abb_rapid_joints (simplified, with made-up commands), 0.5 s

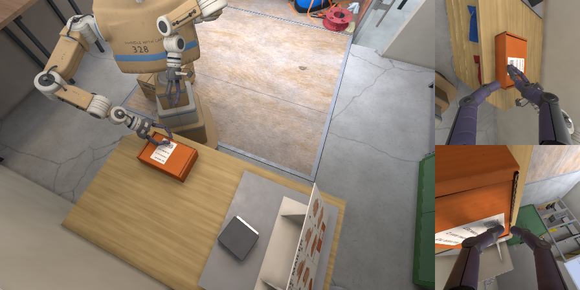R joints 86 29 -99 92 -30 1 19, 490 -26 954, 27 70 -66, -72 60 34, 10, tips 0 -14 147, 0 12 146. L joints 130 0 -105 134 -70 -24 14, 378 37 1068, 65 -26 -71, 59 -41 69, 24, tips 0 21 146, 0 -20 147. Torso joints 518. Base. Camera 1003 132 1833, -44 6 -90, 21 98 -4
T_ROB_R: MoveAbsJ [85.7,29.2,-99.5,91.8,-29.9,1.2,18.7], v10, fine, tool0;
T_ROB_R: g_MoveTo 9.6;
T_ROB_R: Set_thumb [0.0,-13.9,147.2];
T_ROB_R: Set_index [0.0,12.3,146.2];
T_ROB_L: MoveAbsJ [129.5,0.4,-105.4,134.4,-69.8,-23.6,14.4], v10, fine, tool0;
T_ROB_L: g_MoveTo 24.3;
T_ROB_L: Set_thumb [0.0,20.5,146.4];
T_ROB_L: Set_index [0.0,-20.4,146.8];
Set_torso [518.2];
Set_base [0.0,0.0,0.0];

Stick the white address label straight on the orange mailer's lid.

T_ROB_R: MoveAbsJ [90.8,34.1,-97.3,93.3,-34.6,6.6,19.9], v150, fine, tool0;
T_ROB_R: g_MoveTo 9.5;
T_ROB_R: Set_thumb [0.0,-12.9,146.3];
T_ROB_R: Set_index [0.0,12.6,146.3];
T_ROB_L: MoveAbsJ [129.6,0.4,-105.4,134.5,-69.8,-23.6,14.6], v10, fine, tool0;
T_ROB_L: g_MoveTo 24.2;
T_ROB_L: Set_index [0.0,-20.5,146.8];
Set_base [0.0,-0.1,0.0];
